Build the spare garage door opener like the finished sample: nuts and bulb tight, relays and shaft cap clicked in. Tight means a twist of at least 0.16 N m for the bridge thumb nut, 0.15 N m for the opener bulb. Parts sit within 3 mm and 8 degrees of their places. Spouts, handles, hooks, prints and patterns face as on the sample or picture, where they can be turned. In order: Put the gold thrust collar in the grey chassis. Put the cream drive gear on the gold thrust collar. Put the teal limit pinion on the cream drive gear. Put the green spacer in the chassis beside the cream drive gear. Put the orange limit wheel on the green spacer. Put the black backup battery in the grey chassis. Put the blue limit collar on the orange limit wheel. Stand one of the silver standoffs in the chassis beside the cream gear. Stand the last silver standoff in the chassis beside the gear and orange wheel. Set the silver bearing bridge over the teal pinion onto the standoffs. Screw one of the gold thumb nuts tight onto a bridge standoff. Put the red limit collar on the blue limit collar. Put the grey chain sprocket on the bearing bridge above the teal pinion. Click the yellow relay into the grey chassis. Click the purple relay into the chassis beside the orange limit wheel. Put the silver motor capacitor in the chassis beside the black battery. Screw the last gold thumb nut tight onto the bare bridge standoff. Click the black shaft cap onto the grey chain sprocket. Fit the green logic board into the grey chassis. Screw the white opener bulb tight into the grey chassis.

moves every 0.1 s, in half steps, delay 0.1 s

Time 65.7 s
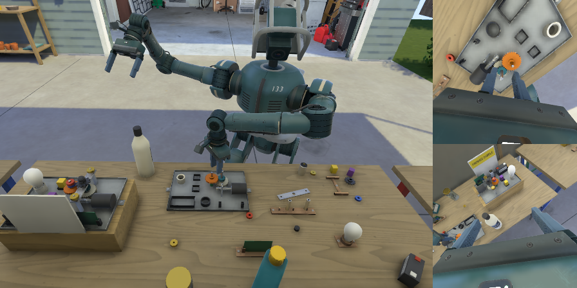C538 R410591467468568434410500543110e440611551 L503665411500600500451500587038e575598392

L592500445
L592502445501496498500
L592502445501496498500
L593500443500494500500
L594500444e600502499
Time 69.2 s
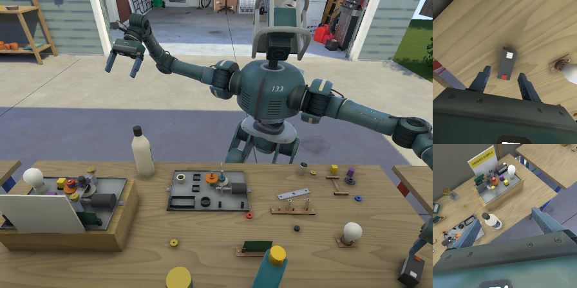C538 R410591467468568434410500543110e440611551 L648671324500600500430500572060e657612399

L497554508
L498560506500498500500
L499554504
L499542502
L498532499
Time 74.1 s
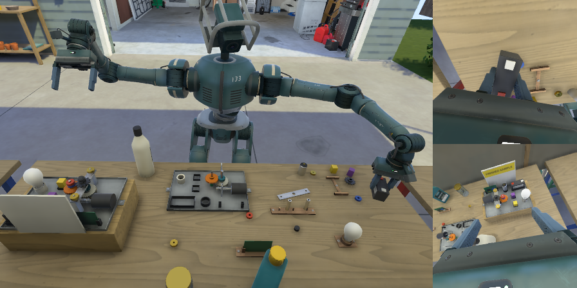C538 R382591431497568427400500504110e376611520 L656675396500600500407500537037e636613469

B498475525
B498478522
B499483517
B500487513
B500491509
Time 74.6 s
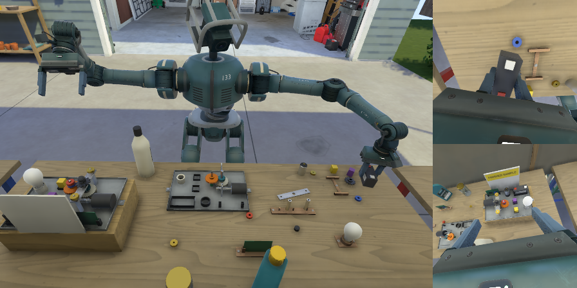C538 R377591422504568427400500495110e364611510 L654675412500600500404500529037e628613482

B500494505
hold
hold
hold
hold
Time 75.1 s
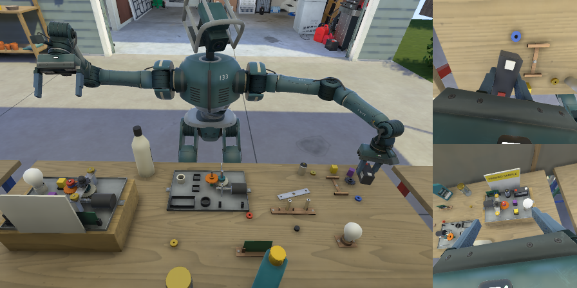C538 R377591420505568427400500493110e361611508 L653675415500600500404500527037e626613485

hold
L478494498500504500500
L455494495500510500500
L427490493500516500500
L405490492500518500500
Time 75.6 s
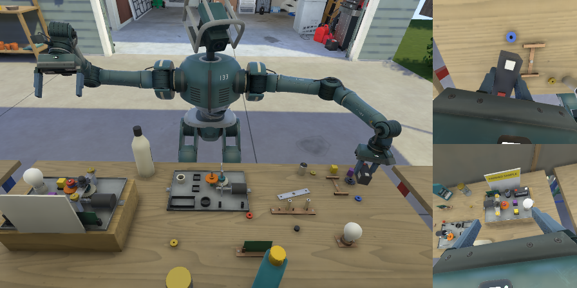C538 R377591420505568427400500493110e361611508 L650675414500600500404500529037e626613486

L392488489500522500500
L390488488500522500500
L390488488500522500500
L389490489500524500500
L389488489500524500500e488486470
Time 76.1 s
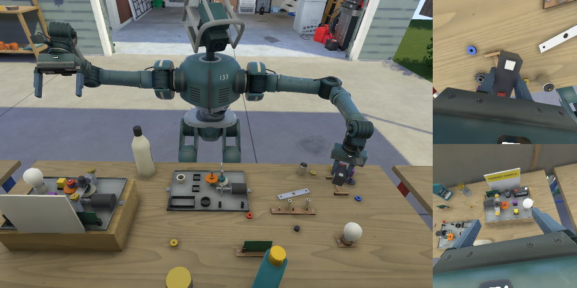C538 R377591420505568427400500493110e361611508 L622673411500600500412500547037e626613486

L389488489500522500500e484480465
L390488488500522500500
L389490489502524501500
L390490488502524501500
L390490488500522500500
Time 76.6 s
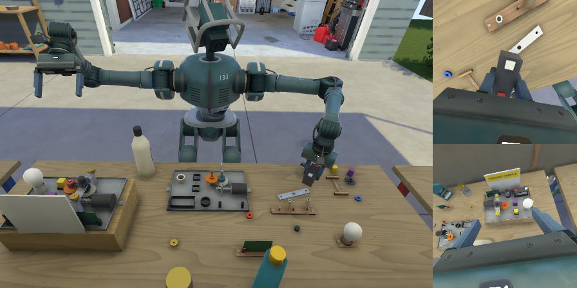C538 R377591420505568427400500493110e361611508 L592671407500600500424500565037e622609476

L390488488500522500500
L390488488499522502500
L390490488499522502500e450484440
L392490489500522500500e444482441
L393488487498524499500e439484442
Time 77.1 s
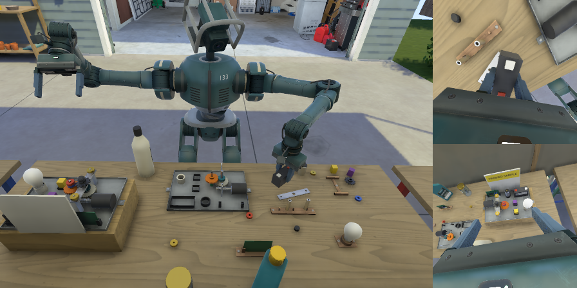C538 R377591420505568427400500493110e361611508 L563669404500600500439500579037e611606461

L393488487500524500500e433490443
L390490488500522500500e428488446
L390490488500522500500
L391488486499522502500
L390488488499522502500
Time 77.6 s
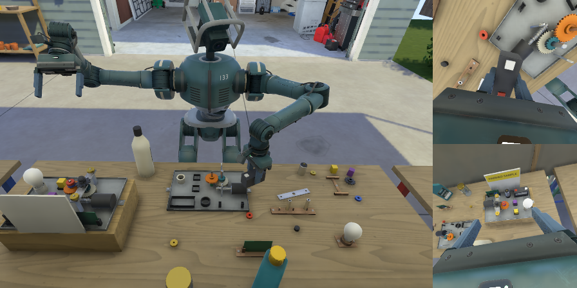C538 R377591420505568427400500493110e361611508 L533667400501600500457500591037e593603446

L392490489500522500500
L390490488500524500500
L391488486499524502500
L390490488497522500500
L390490488498522499500
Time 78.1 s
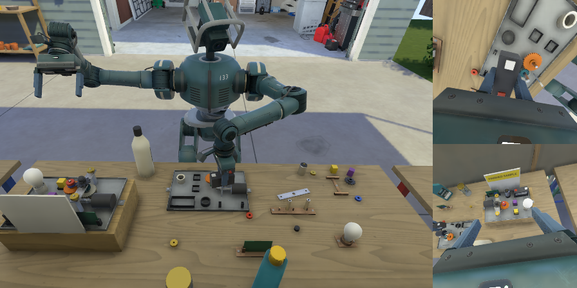C538 R376591420505568427400500493110e361611508 L504665397500600501478499597037e568604436

L389490486500522500500
L391494486499522502500
L399506487499522502500
L426540490500516500500
L458568492500508500500
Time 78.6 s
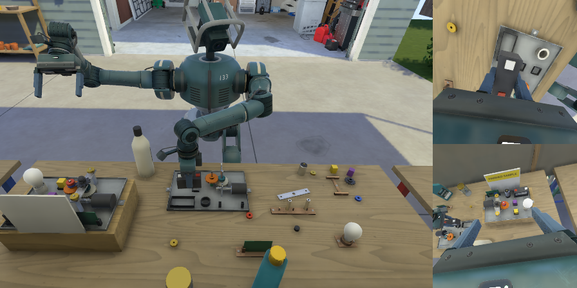C538 R377591420505568427400500493110e361611508 L475664393500600500498500600037e537607436

L487570495
L498550496
L501524498
hold
hold
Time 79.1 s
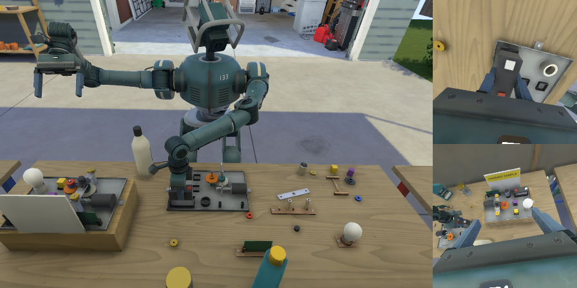C538 R377591420505568427400500493110e361611508 L469679393500600501502499600037e529615437

hold
hold
L503514502
L505528504
L503532502
L500520500
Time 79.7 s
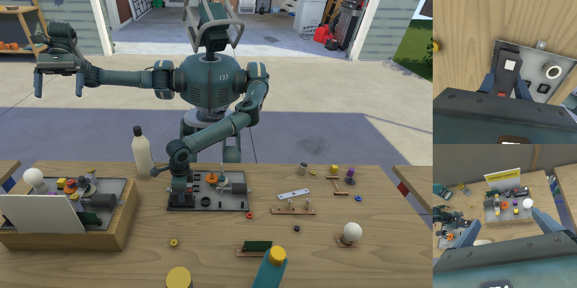C538 R377591420505568427400500493110e361611508 L470683393500600500502500600037e530617437

L499516502
L500510500
L500504500
hold
hold
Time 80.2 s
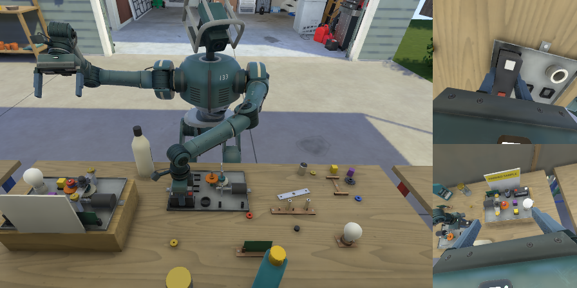C538 R376591420505568427400500493110e361611508 L470687393500600500502500600037e530619437

L500500500
L500504500
L500506500
L500506500
hold
hold
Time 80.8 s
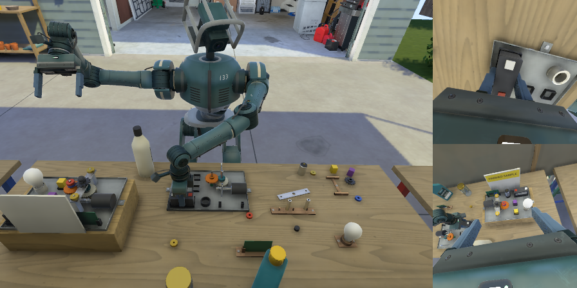C538 R376591420505568427400500493110e361611508 L470688393500600500502500600037e529620437

L500502500500500500510
L500502500500500500509
hold
hold
hold
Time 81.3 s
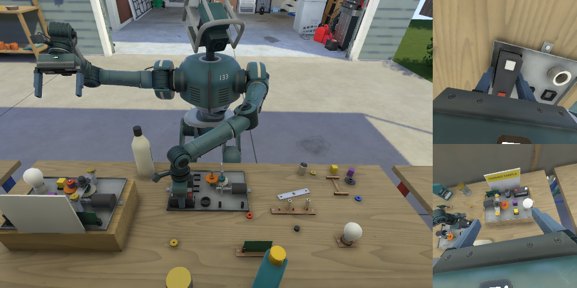C538 R377591420505568427400500493110e361611508 L470689393500600500502500600046e529621437

hold
L500478503
L502454501
L507428501
L520416500500500500495
L553432501
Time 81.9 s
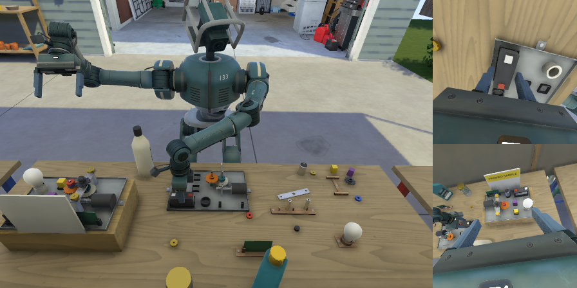C538 R376591420505568427400500493110e361611508 L470682393500600500502500600046e531616437

L587462502e594462484
L607488503
L612500504
L610504502
L610504502
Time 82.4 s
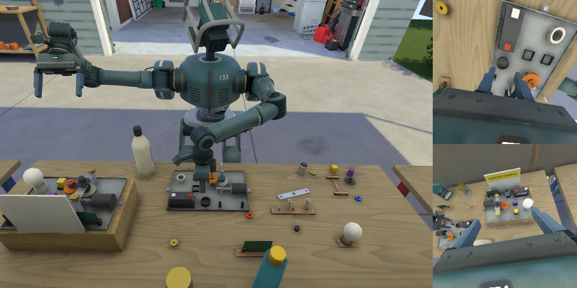C538 R377591420505568427400500493110e361611508 L492670394500600500502500600041e555607434

L610504502
L610504502
L610502502
L610502502
L610504502e577496538
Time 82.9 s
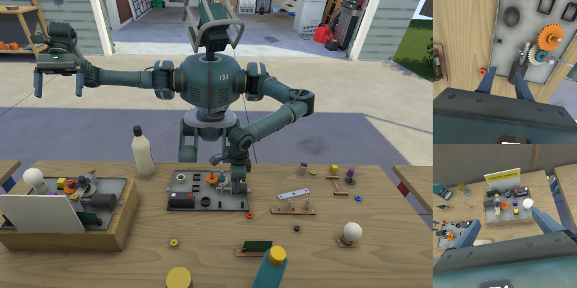C538 R377591420505568427400500493110e361611508 L522671394500600500502500600041e581607440

L610504502
L610502502
L608502501
L611504501
L610504502
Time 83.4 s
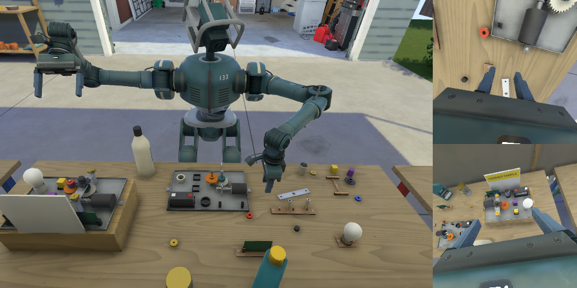C538 R377591420505568427400500493110e361611508 L551672395500600500502500600041e601608451

L608504501
L610504502
L610504502e536502541
L611502501
L610502500497500500500
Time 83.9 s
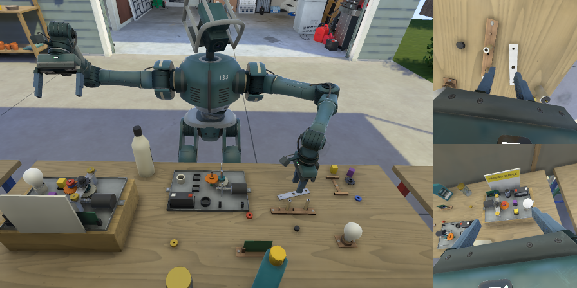C538 R377591420505568427400500493110e361611508 L581673396500600501502499600041e613610463

L610504500
L611504501
L608504501
L610504502
L611504501
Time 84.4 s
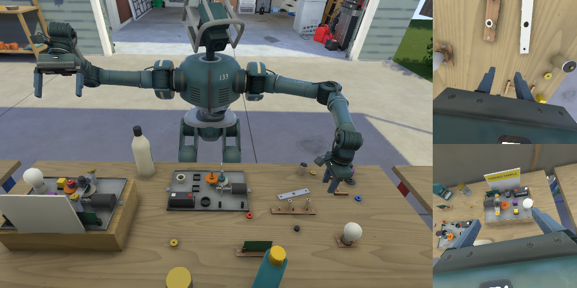C538 R376591420505568427400500493110e361611508 L610674396500600500502500600041e619612471

L611502501
L610504500
L602510499
L590518499
L560530499
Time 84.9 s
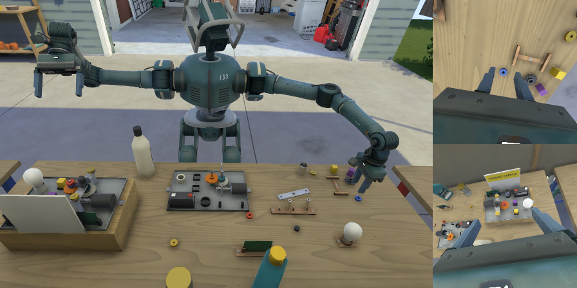C538 R377591420505568427400500493110e361611508 L639675397500600500502500600041e618614469

L527536498498500499500
L505524497
hold
hold
hold
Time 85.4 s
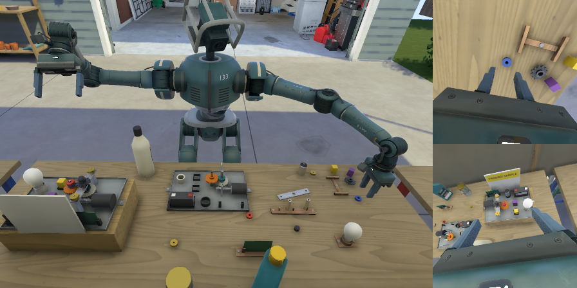C538 R377591420505568427400500493110e361611508 L648681397500600500502500600041e615618465

L493518502
L489534504
L489544504e503506505
L493542502e500508497
L494536501
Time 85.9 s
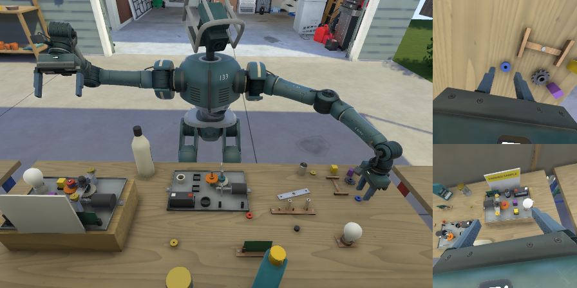C538 R377591420505568427400500493110e361611508 L646687398501600500502500600041e616619466

L497530500
L500518500
hold
hold
L501502498500500500478
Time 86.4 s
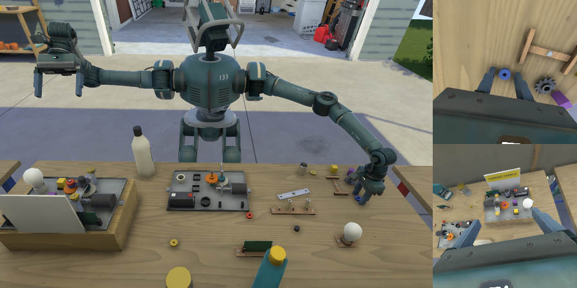C538 R376591420505568427400500493110e361611508 L645693398501600500502500600041e615621465

hold
hold
hold
hold
hold
hold
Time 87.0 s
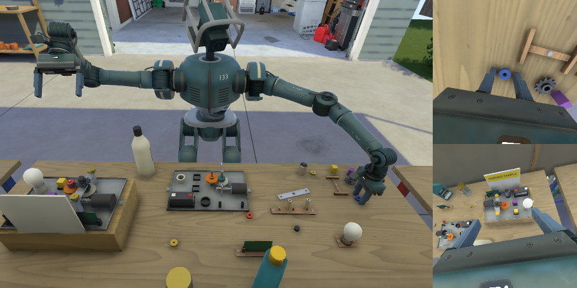C538 R376591420505568427400500493110e361611508 L645693398501600500502500600034e615621465

hold
hold
hold
L500480500500500500496
L499458502
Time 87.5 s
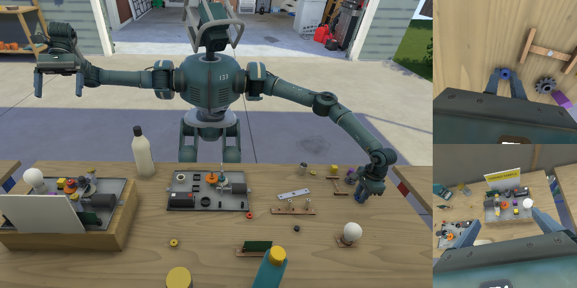C538 R376591420505568427400500493110e361611508 L645693398501600500502500600023e615621465

L486434505
L465424506
L433440511
L408468514
L394486516
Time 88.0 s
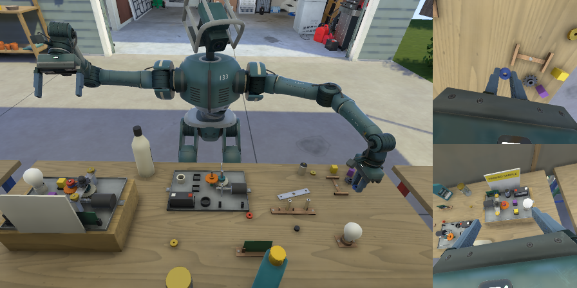C538 R376591420505568427400500493110e361611508 L635678399501600500502500600023e620614472

L389492515
L389492515
L391492516
L392492514e495488491
L390492513502502501500
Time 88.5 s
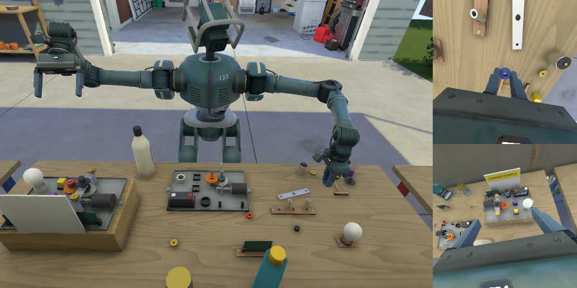C538 R377591420505568427400500493110e361611508 L606675403501600499501501600023e622613477

L390492513
L394494516
L394492516
L392492514
L390492513e466486453
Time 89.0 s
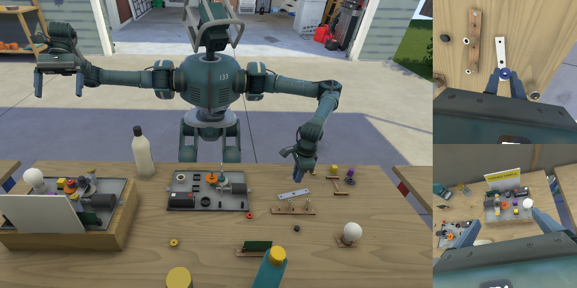C538 R377591420505568427400500493110e361611508 L577673406500600499502501600023e619611471

L392492514e461482452
L392490514500500500500
L393492513
L393492513
L393492513
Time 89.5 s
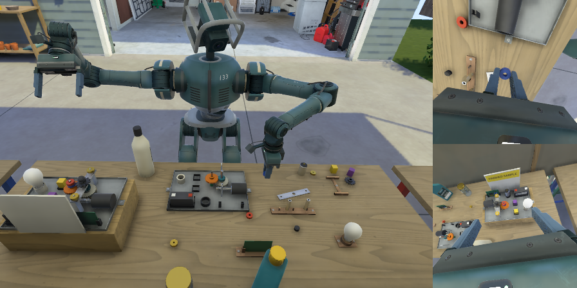C538 R377591420505568427400500493110e361611508 L548671410501600500502500600023e608607458

L392490514500500500500
L392492514e427486450
L393492513e423486455
L392492512e418488459
L395492511e414490463
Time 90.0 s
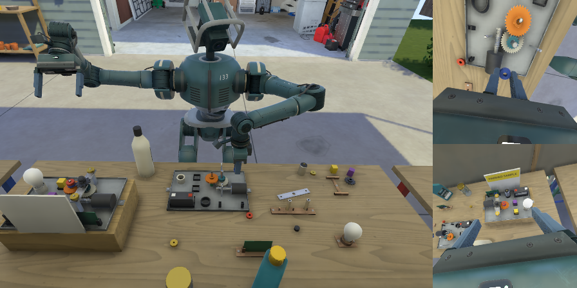C538 R377591420505568427400500493110e361611508 L519668413501600500502500600023e590604444

L402492512
L426494510
L449496506
L476498501
hold
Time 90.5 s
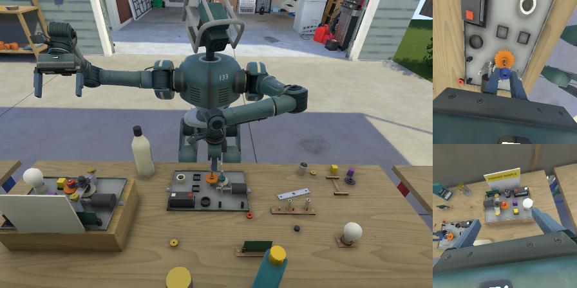C538 R376591420505568427400500493110e361611508 L499667416500600500502500600023e571602437

hold
hold
hold
L497514498
L494526495
L495530496
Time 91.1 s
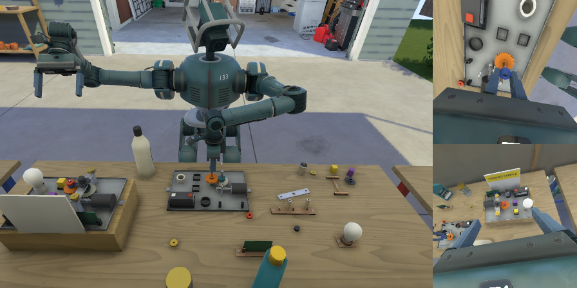C538 R377591420505568427400500493110e361611508 L498669415500600500502500600023e570603437

L498524499
L500518500
L500514500
hold
hold
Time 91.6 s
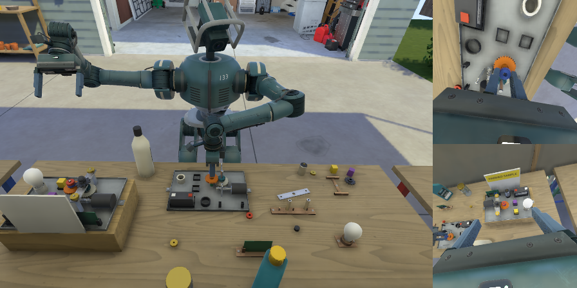C538 R376591420505568427400500493110e361611508 L498674415500600500502500600023e569606436

L500500500
hold
L501502498
L501510498
L500520500
L500522500
L500516500500500500510
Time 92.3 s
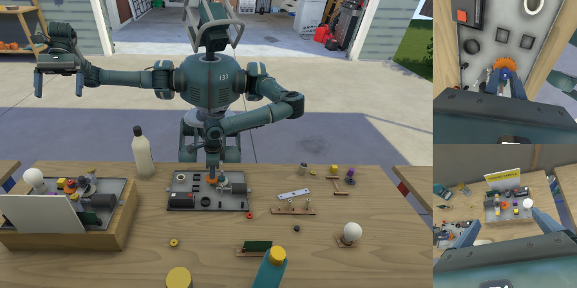C538 R376591420505568427400500493110e361611508 L498677415500600500502500600023e569607436

L500508500500500500509
hold
hold
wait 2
L500480500
L504460498500500500496
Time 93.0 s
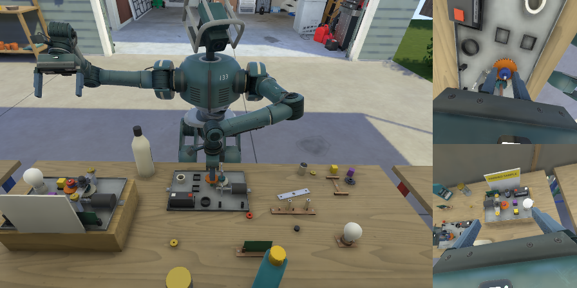C538 R377591420505568427400500493110e361611508 L498678415500600500502500600032e569609436

L524446489
L550446478
L574466467
L589488461
L596500458e564500525
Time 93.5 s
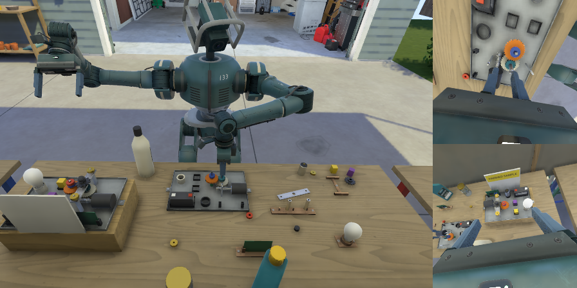C538 R376591420505568427400500493110e361611508 L510667410500600500502500600028e577604439

L597502457
L596502456
L596504456500500500500
L596502456
L596502456
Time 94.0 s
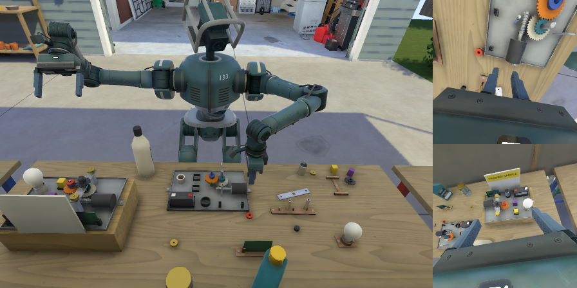C538 R376591420505568427400500493110e361611508 L536667398500600500502500600028e593605446

L596502456500500500500
L596502456
L592502458
L584502461
L565502472e506498505
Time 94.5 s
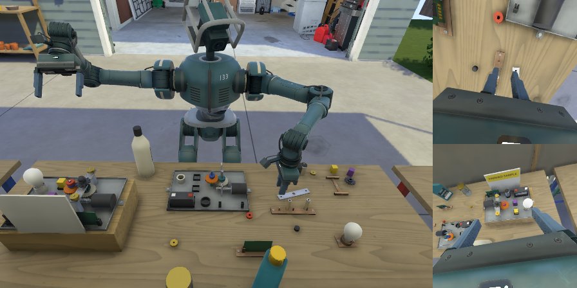C538 R377591420505568427400500493110e361611508 L561668387500600500502500600028e601608451

L543500481
L521498489
hold
hold
hold
L499516502
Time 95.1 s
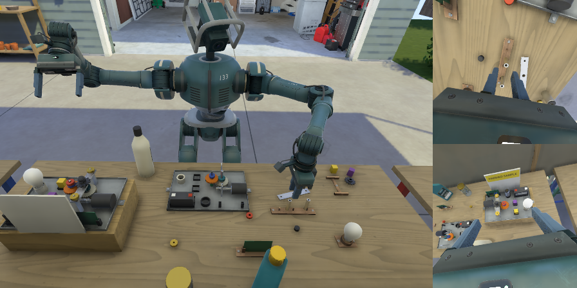C538 R377591420505568427400500493110e361611508 L570668383500600500502500600028e601608451

L498532503
L499544504
L500546503
L502542501
L500534500
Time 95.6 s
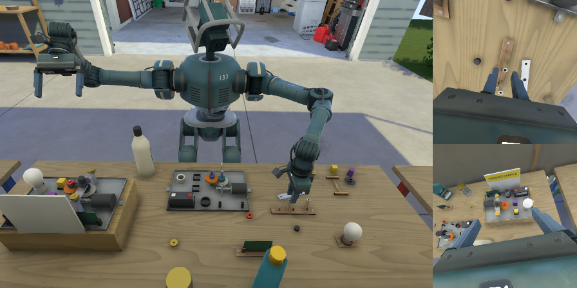C538 R377591420505568427400500493110e361611508 L569676384500600500502500600028e602611451

L498528499
L498524499
L500514500
hold
hold
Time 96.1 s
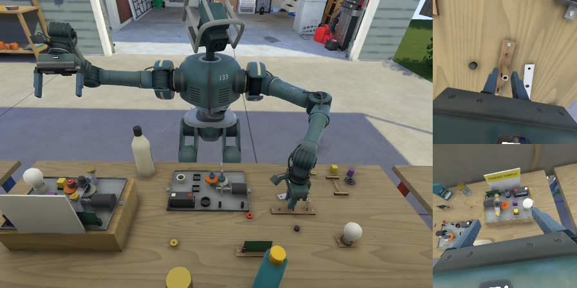C538 R377591420505568427400500493110e361611508 L569683384500600500502500600028e601614451

L500500500499500502480
hold
hold
hold
hold
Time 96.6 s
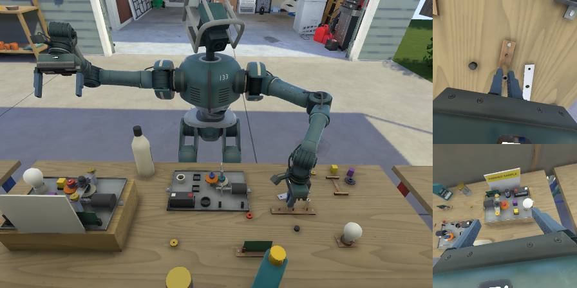C538 R377591420505568427400500493110e361611508 L569683384500600499502501600011e602615451

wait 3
L500480500
L495460503
L476444517
L458442533
L439454549
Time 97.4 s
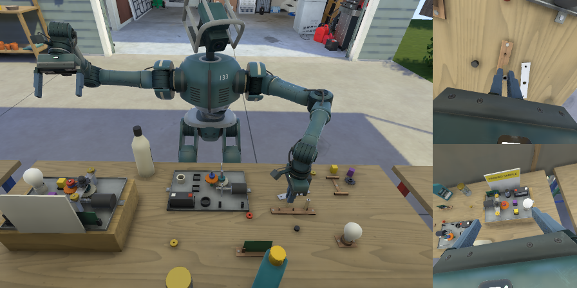C538 R377591420505568427400500493110e361611508 L567676385500600499502501600011e603612452

L424472558e497478500
L418480563503500500500e491478495
L418482563
L417482564
L418482563
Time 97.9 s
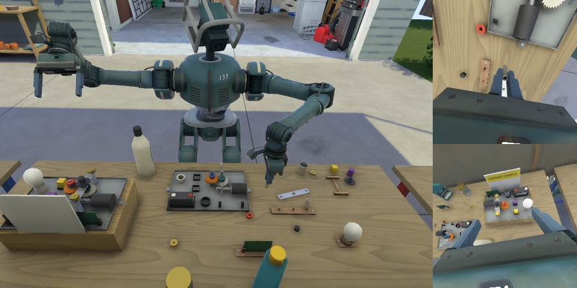C538 R376591420505568427400500493110e361611508 L548668400500600500502500600011e602606452

L416482561
L416482561501500498500
L418482563
L420482559
L422482558e449476478
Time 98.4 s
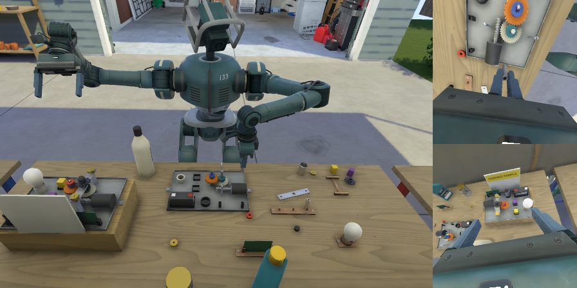C538 R377591420505568427400500493110e361611508 L528663415500600500502500600011e594602447

L427484554
L444488542
L463492527
L482496514
hold
